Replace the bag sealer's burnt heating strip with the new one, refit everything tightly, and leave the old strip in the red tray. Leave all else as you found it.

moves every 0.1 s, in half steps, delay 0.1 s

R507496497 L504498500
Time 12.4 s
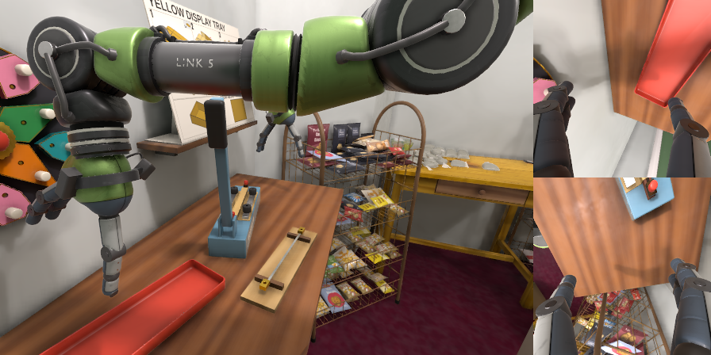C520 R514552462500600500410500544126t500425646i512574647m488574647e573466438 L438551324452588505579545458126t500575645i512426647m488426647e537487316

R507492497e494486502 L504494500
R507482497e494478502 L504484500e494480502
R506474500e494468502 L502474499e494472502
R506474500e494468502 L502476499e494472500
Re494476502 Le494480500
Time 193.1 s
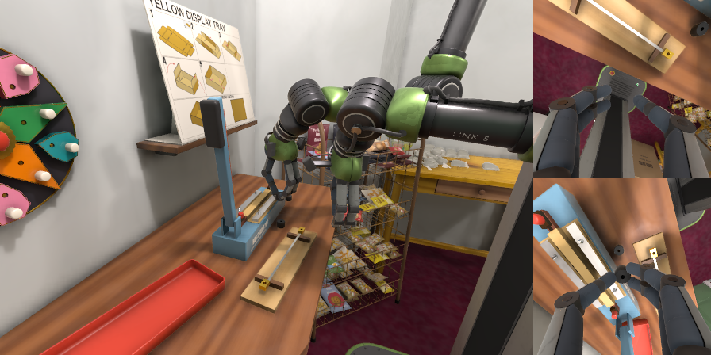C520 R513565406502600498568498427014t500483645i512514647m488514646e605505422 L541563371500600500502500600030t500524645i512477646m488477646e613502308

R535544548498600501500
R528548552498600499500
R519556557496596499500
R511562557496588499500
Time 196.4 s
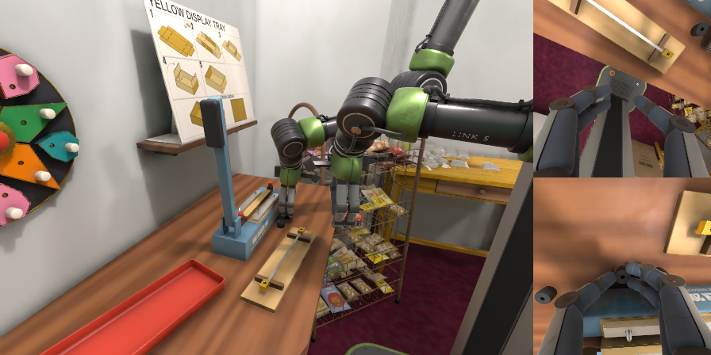C520 R519587421499600495473495404014t500483645i512514646m488514646e596503423 L541563371500600500502500600030t500524645i512477646m488477646e613502308

Rt500498500i500502500m500502500
Rt500497500i500503500m500503500
Rt500496500i500504500m500504500
Rt500495500i500507500m500507500
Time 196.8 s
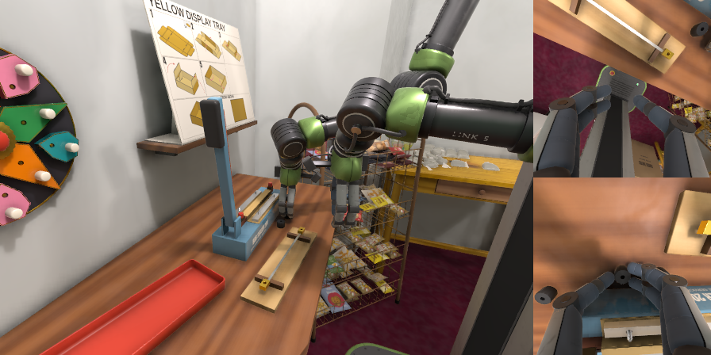C520 R519587421499600495473495404019t500480645i512516647m488516646e595503423 L541563371500600500502500600030t500524645i512477646m488477646e613502308

R502498499t500497500
hold
hold
hold
R502494499t500499500
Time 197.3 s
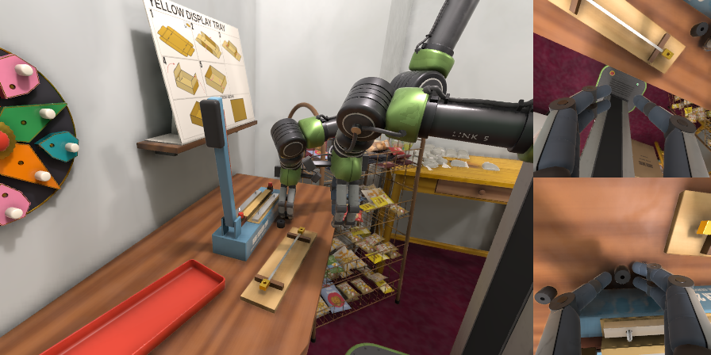C520 R519587421499600495473495404029t500477645i512523647m488523646e596503423 L541563371500600500502500600030t500524645i512477646m488477646e613502308

R502488499
R502480499
R502472501
R503456497501492502500
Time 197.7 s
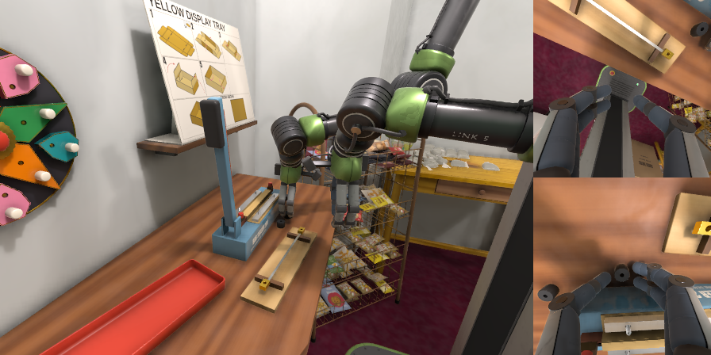C520 R519585421499600495473495404030t500476645i512523647m488523646e596503423 L541563371500600500502500600030t500524645i512477646m488477646e613502308

R503440491502480501500
R500424479504454501500
R495416468506428500500
R482422466508408500500
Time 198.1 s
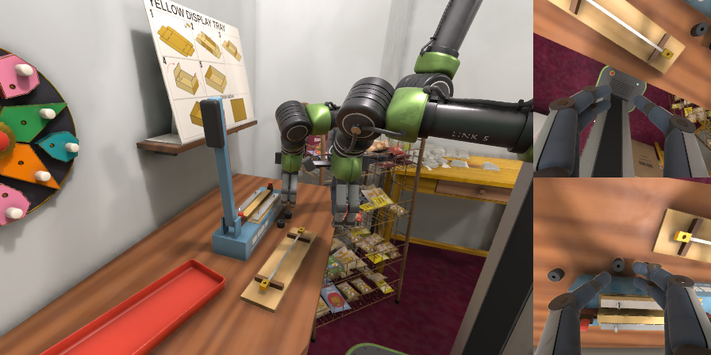C520 R519575419499600496489496401030t500476645i512523647m488523646e600504423 L541563371500600500502500600030t500524645i512477646m488477646e613502308

R466434468508398500500
R446456479504394499500
R433476486501392498500
R425494493499394498500
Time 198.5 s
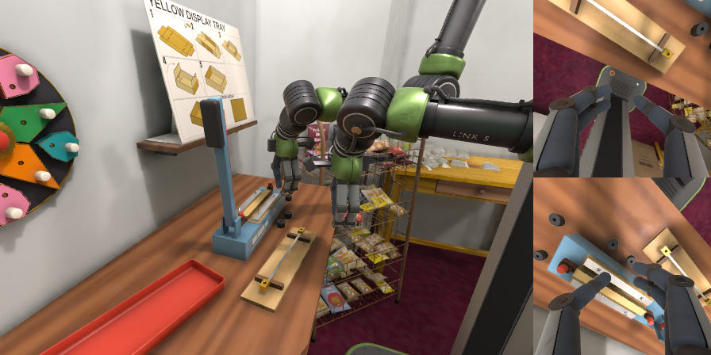C520 R513565414501600500547499412030t500476645i512523647m488523646e604505422 L541563371500600500502500600030t500524645i512477646m488477646e613502308

R424506496498398499500
R433510499496412499500
R448510499496430499500
R466506500496454501500
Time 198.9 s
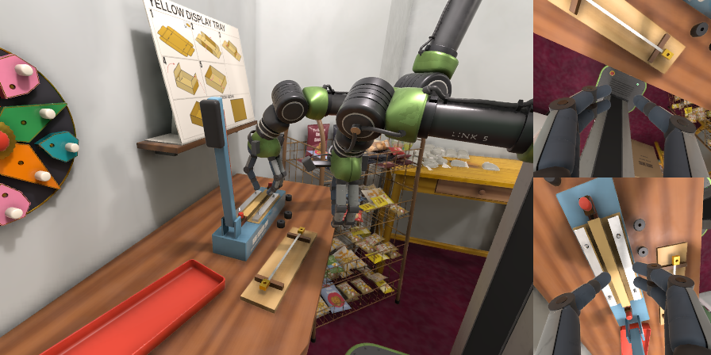C520 R500565413504600500588497452030t500476645i512523647m488523646e599504423 L541563371500600500502500600030t500524645i512477646m488477646e613502308

hold
R496500501
hold
hold
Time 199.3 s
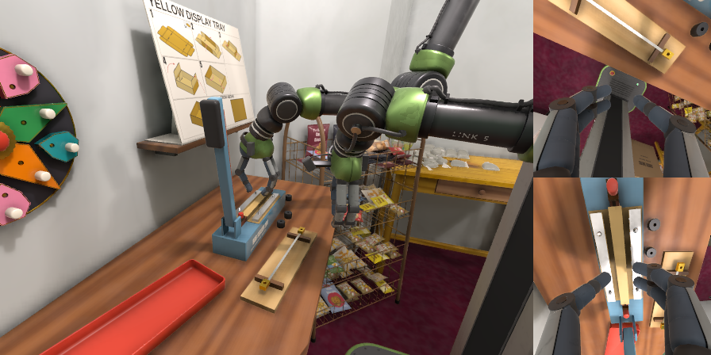C520 R497566413503600499594496465030t500476645i512523647m488523646e596503423 L541563371500600500502500600030t500524645i512477646m488477646e613502308

hold
hold
hold
R504500499
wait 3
